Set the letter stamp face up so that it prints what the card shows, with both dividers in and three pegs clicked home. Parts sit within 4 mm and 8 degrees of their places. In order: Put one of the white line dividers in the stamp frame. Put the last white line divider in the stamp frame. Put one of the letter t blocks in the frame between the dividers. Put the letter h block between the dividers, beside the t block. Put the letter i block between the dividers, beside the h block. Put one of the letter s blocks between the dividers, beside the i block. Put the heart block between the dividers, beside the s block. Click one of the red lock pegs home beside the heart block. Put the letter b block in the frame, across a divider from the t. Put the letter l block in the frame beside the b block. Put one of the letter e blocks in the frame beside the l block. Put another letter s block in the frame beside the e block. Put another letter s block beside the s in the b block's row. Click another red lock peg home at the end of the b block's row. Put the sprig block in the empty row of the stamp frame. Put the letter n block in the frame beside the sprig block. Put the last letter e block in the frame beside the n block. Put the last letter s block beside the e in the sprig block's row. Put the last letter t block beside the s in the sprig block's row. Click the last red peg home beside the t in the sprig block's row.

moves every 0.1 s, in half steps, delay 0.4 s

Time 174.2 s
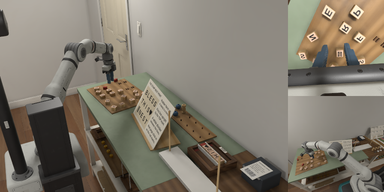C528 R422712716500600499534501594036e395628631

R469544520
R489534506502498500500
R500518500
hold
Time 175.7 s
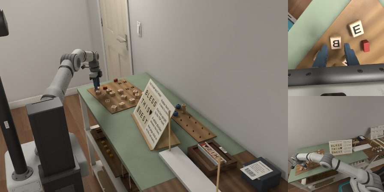C528 R397729731500600500522500598036e383646643

R504538499
R502536500
R502532498
R500524498
R500514500
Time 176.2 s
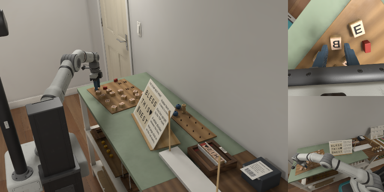C528 R397731731500600500522500597036e384647643

hold
R500500500
hold
hold
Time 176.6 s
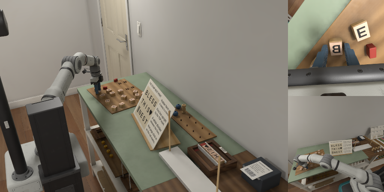C528 R397738731500600500523500597036e384650644

R500500500500500500464
hold
hold
hold
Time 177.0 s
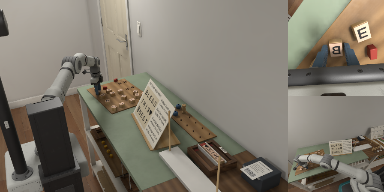C528 R397739731500600500523500597036e384650644

hold
hold
R500492500
R500480500
R500462500
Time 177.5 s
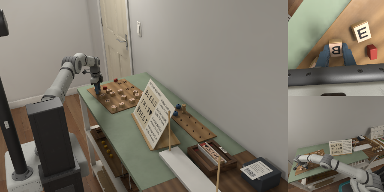C528 R397739731500600500523500597027e384650644

R500448500
R511436492500504500500
R531430478498512500500
R558434461498524500500
R584450446500534500500
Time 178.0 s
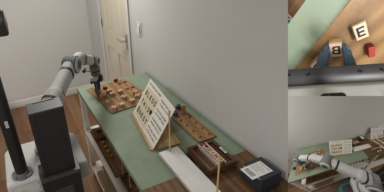C528 R397735731500600500523500597027e384648644

R598458436500538500500
R603446431500540500500
R603434431500542500500
R603430431500542500500
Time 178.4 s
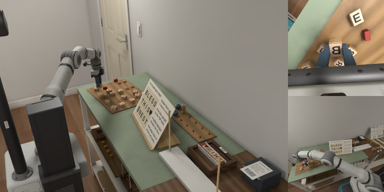C528 R403722727500600500531500595027e386639639

R603430431498540500500
R604430433498540500500
R604430433498542500500
R603432431500542500500
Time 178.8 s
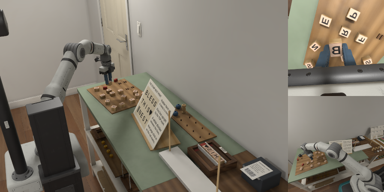C528 R423712714500600500556500583027e395626630

R603430431500540498500
R601430431500540498500
R602430433500542500500
R602432433500542500500
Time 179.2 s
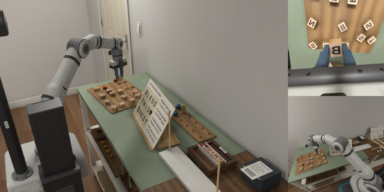C528 R444698700499600500577501564027e404618620

R604430433498540500500
R601430431498540498500
R591440439500536498500
R569454453500528500500
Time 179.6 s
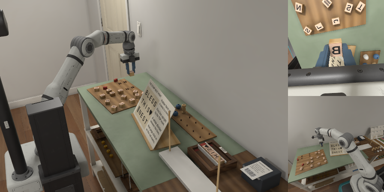C528 R465683687500600500592500539027e412614611

R542472472500518500500
R518488489
R504498497
hold
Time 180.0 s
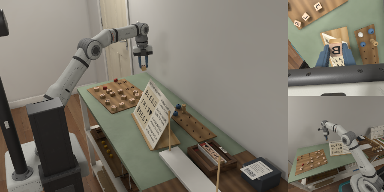C528 R485670673500600500599500512027e421616605

hold
hold
hold
hold
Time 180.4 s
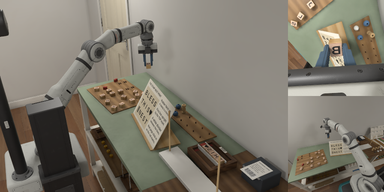C528 R490666669500600500600500504027e425618604

R498500502
hold
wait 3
B493500503
B482500509
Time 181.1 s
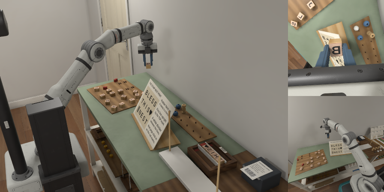C528 R490666670500600500600500504027e425618605

R503500493 B470500516
B460499524
R500500498 B453499529
B451499532
B454499533
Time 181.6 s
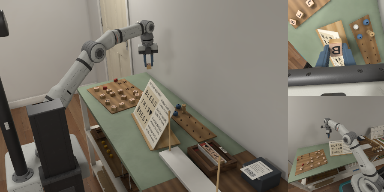C528 R491666667500600500600500505027e426618602

B460498532
R498500502 B470498527
B483498517
R500500502 B490498507
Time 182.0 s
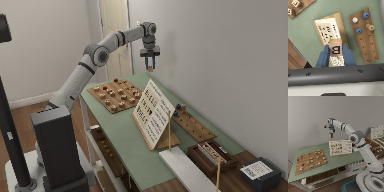C528 R493666655500600500600500509027e431618588

B486497498
B476497490
B465498480
B457499470
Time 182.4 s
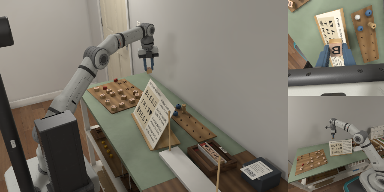C528 R491666651500600500599500514027e432618580

R504500497 B453500461
B453501457
B458501456
B466502459
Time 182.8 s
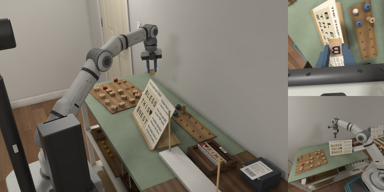C528 R497666642500600500599500514027e437618572

B477502466
B488503476
R496500503
R495500505
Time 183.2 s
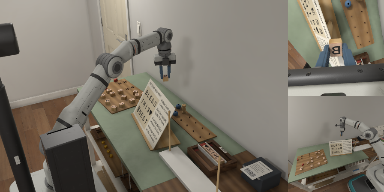C528 R515666619500600500600500509027e450618554

hold
hold
hold
hold
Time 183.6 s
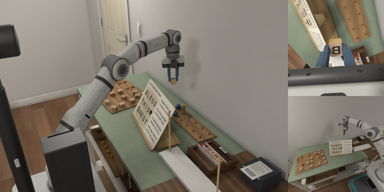C528 R522666612500600500600500505027e457618546

hold
R515514479500508500500 B500500500
R531530458500518500500
R550548430500530500500
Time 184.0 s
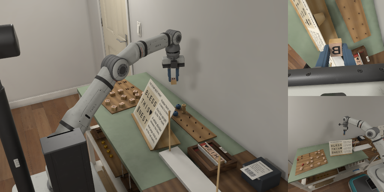C528 R523666611500600500600500504027e457618546

R561560412500538500500
R569568400500542500500
R571570400500544500500
R572570402500544500500
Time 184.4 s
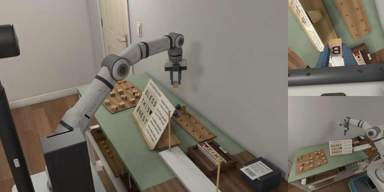C528 R527670606500600500600500496027e458616544

R570570402500544498500
R569568400500542498500
R569568400500542498500
R572570402500542500500
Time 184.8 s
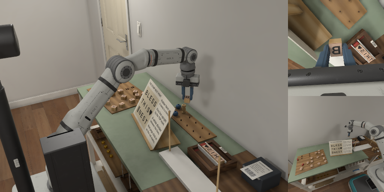C528 R540684586499600500594501467027e464615535

R572570402500544500500
R572570402500544500500
R570570402498542498500
R570568402498542498500
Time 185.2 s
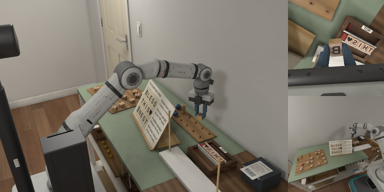C528 R554698566500600500580500440027e472619527

R568566404500542498500
R555554421500534498500
R539542444500524500500
R520532474500512500500
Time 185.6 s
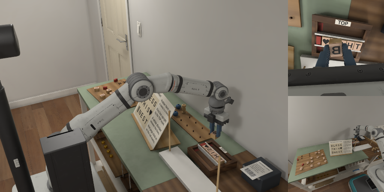C528 R569713546500600500559500419027e483629519

R506528491
R500518500
hold
hold
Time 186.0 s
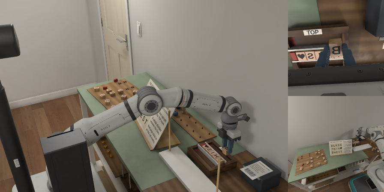C528 R579723532499600500540500408027e491641512

hold
R498502502
R499506504
R499510504
R499510504
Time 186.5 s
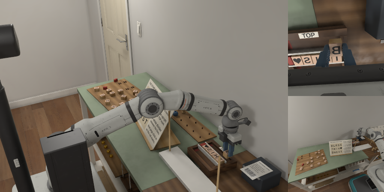C528 R579726531500600500539500408027e492643511

R499510504
R496510503
R496510499
R496510499
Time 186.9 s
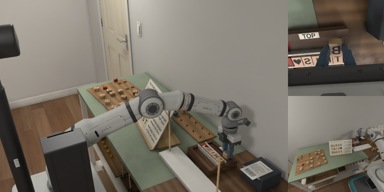C528 R579728532500600500539500408027e492644512

R498512498
R500512500
R502512500
R502512500
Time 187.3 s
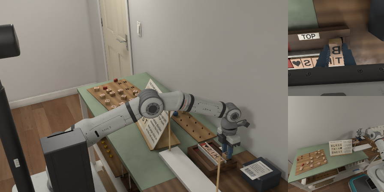C528 R579730532500600500539500408027e492644512

R500512500
R500508500
hold
hold
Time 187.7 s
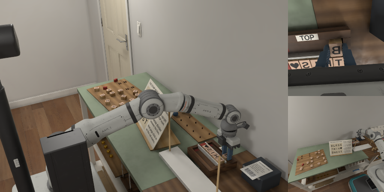C528 R579732532500600500539500408027e493645512

hold
R498498500500498500510
R498500500500498500504
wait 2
R500492500
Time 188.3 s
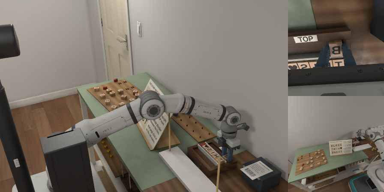C528 R579734532500600500539500408027e493646512

R500470500
R497448507
R482432524
R463430545500496500500
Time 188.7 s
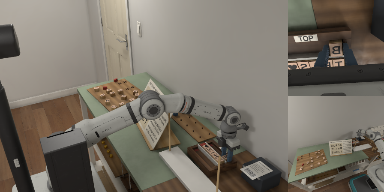C528 R579734532500600500540500408031e493646512

R441432569500494500500
R426438588500492500500
R420438596500492500500
R418434596500490500500
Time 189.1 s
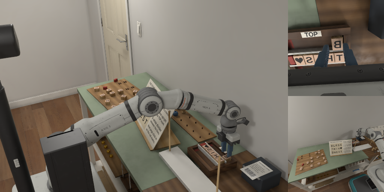C528 R577725534500600500540500408031e491641513

R420426596500490500500
R420420596500492500500
R420418596500492502500
R417420594500492502500
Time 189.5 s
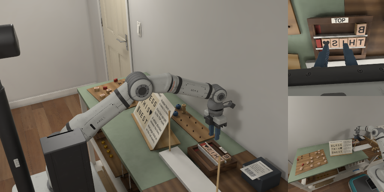C528 R564712550500600500545500410031e480626520

R417426594500490500500
R415432594500490500500
R411442593500492502500
R407452592500492502500
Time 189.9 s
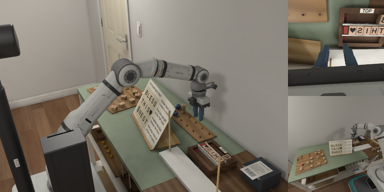C528 R548696569501600500550499413031e468614527

R403466591502492500500
R401480591500490500500
R398498589500490502500
R396516590500490502500
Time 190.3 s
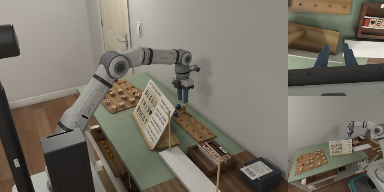C528 R530683588501600499555499417031e457608533

R396530588502492500500
R403536582502492500500
R425536566500494502500
R451528545500496502500
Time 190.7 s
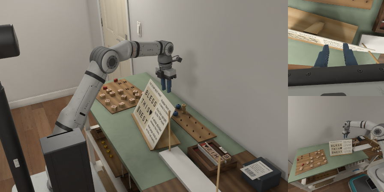C528 R510678607501600499561499421031e447606540

R475512521
hold
hold
R502500500
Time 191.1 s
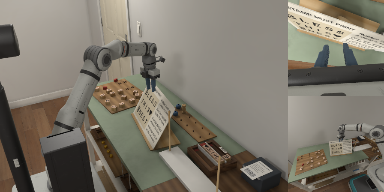C528 R491685623501600500565499424031e440607548

hold
B505500500
B515500499
B526500499
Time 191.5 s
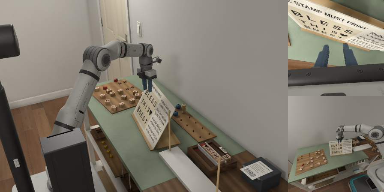C528 R488686626500600500565500424031e439608549

B533500498
B534500497
B530500497
B520500497
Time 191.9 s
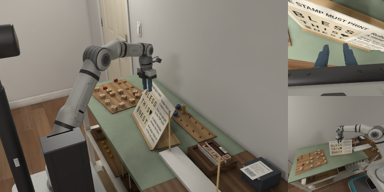C528 R487686627500600500565500424031e438608552

hold
hold
hold
hold
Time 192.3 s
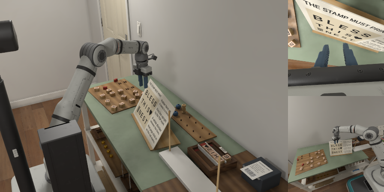C528 R481686640500600500566500424031e432608563

hold
hold
R486514515 B500500500
R468534534500498500500
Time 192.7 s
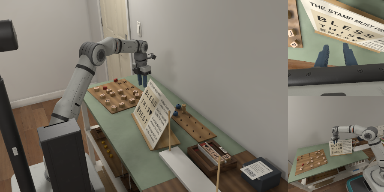C528 R481686641500600500565500424031e432608565

R446556559500494500500
R434568573500494500500
R425576581500494500500
R423580583500494500500
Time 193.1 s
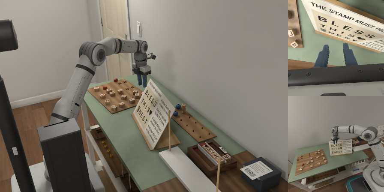C528 R480687642500600500565500424031e431608566

R423578583502494500500
R425576581502494500500
R425570581502494502500
R429564578500494502500
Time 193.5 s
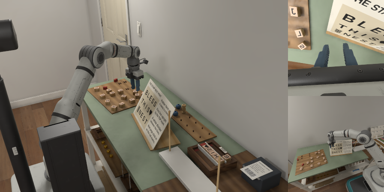C528 R468700656500600500568500427031e428616576

R442558563500496500500
R459554544502496500500
R478542522
R491530508
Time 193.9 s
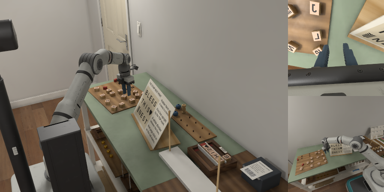C528 R452715672500600500571500430031e423629589

R500516500
R502508500500500500500
hold
hold
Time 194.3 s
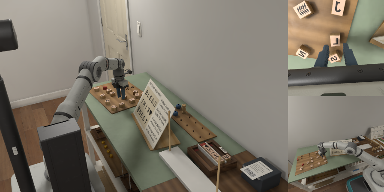C528 R443726682500600500573500432031e419642596

hold
hold
hold
R500498500
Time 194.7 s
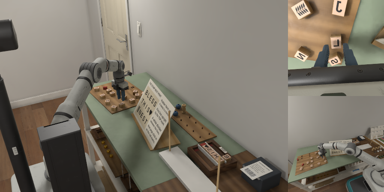C528 R443729682500600500573500432031e419643597

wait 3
R502514498500502500505
R502530498
R500540498
R500538498
R500534498
R500526498500502500500
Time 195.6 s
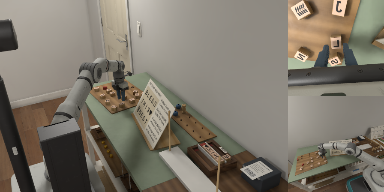C528 R443730682500600500572500431031e419643597

R500514500
R500506500500500500500
hold
hold
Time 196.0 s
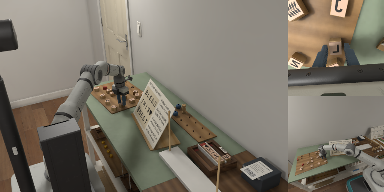C528 R443737682500600500572500431036e420646598

hold
R500498500500500500464
hold
hold
hold
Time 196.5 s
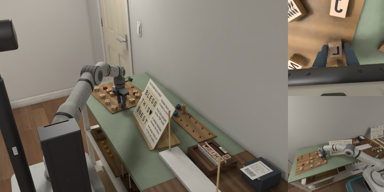C528 R443739682500600500572500431036e420647598

hold
hold
R500494500
R500480500
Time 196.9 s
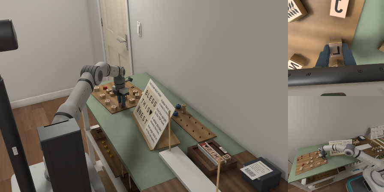C528 R443739682500600500572500431027e420647598

R500462500
R500448498
R508436490
R524426473500502500500
R544418451500504500500
R563416430500506500500
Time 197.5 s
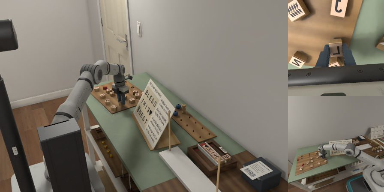C528 R443734682500600500572500431027e420646598

R575422418498508500500
R578432413498508500500
R578436413498508500500
R578434413500506500500
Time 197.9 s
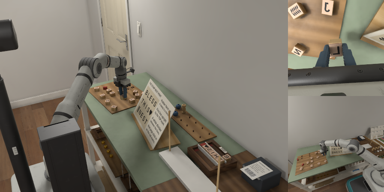C528 R449719675500600501571500429027e421635592

R578428413500506500500
R578422413498506500500
R580420414498508500500
R580420414498508500500
